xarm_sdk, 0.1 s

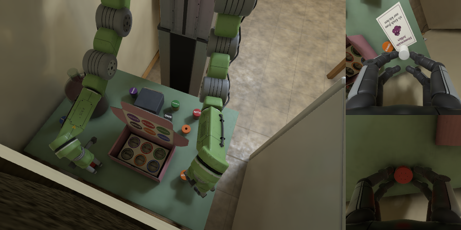R 625 -171 15, 0 0 -100, 16 99 0, 43, tips 18 -29 147, 18 30 146, -18 30 146, -18 -30 146. L 552 290 160, 0 0 -100, 52 85 0, 20, tips 18 19 146, 18 -17 146, -18 -14 145, -18 14 145. Base. Camera 713 244 924, -44 -16 -88, -37 93 2
right.set_servo_cartesian([624.9, -170.8, 14.7, -180.0, 0.0, 171.0])
right.set_gripper_position(289)
right.move_thumb(18.4, -28.6, 146.6)
right.move_index(18.4, 30.3, 146.4)
right.move_middle(-18.4, 29.8, 146.3)
right.move_ring(-18.4, -30.2, 146.4)
left.set_servo_cartesian([551.9, 289.8, 160.1, 179.9, 0.0, 148.7])
left.set_gripper_position(133)
left.move_thumb(18.4, 18.7, 145.9)
left.move_index(18.4, -16.9, 145.8)
left.move_middle(-18.4, -13.5, 144.9)
left.move_ring(-18.4, 13.5, 145.0)
base.move(0.0, 0.0, 0.0)

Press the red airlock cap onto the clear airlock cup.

right.set_servo_cartesian([623.7, -171.1, 12.7, -179.8, -0.2, 171.0])
right.set_gripper_position(140)
right.move_thumb(18.4, -16.6, 146.6)
right.move_index(18.4, 18.3, 146.4)
right.move_middle(-18.4, 17.9, 146.3)
right.move_ring(-18.4, -18.2, 146.4)
left.set_servo_cartesian([552.1, 289.7, 160.1, 179.9, 0.0, 148.7])
left.set_gripper_position(32)
left.move_thumb(18.4, 16.1, 145.1)
left.move_index(18.4, -13.2, 144.7)
left.move_middle(-18.4, -13.4, 145.0)
left.move_ring(-18.4, 13.4, 145.0)
base.move(-0.1, 0.0, 0.0)
